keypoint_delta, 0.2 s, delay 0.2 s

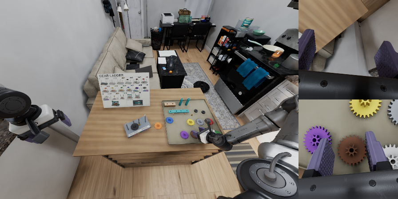R 341 684 280, -30 71 64, 90 0 43, 50. L -378 375 161, 0 100 0, -77 0 -64, 94. Base. Head -40 50. Camera 750, 0 77 64, 100 0 0

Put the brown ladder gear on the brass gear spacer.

R492511501530500518500500493 L500500500 E500500
